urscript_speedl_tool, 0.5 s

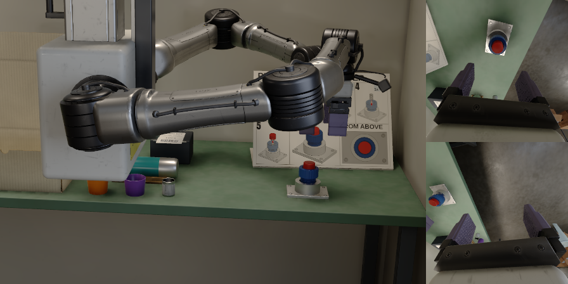R 277 401 1511, 0 100 0, -5 0 -100, 94. L 255 484 1805, 0 100 0, -5 0 -100, 80. Camera 675, 1 28 96, 100 -2 0

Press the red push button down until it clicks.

speedl(in_tool([0.000, 0.000, 0.000, 0.00, 0.00, 0.00]), a=5) # right
rq_move(0) # right
speedl(in_tool([0.000, 0.000, 0.000, 0.00, 0.00, 0.00]), a=5) # left
rq_move(2) # left
